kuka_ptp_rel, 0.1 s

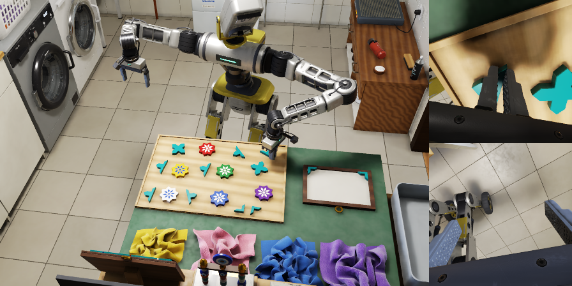R joints 121 94 -97 127 -76 111 -144, 280 -380 194, 0 0 -100, 0 -100 0, 110. L joints 103 76 -119 130 82 -76 130, 319 293 27, 0 0 -100, 97 -25 0, 9. Torso joints 365. Base. Camera 1533 637 1413, -62 -31 -72, -42 91 -3

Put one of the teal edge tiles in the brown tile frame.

R: PTP_REL {A1 0.01, A2 0.05, A3 0.01, A4 0.02, A5 0.00, A6 0.01, A7 -0.02}
L: PTP_REL {A1 0.93, A2 0.39, A3 0.86, A4 0.44, A5 1.15, A6 -1.32, A7 -0.20}
L: GRIP(0.0)
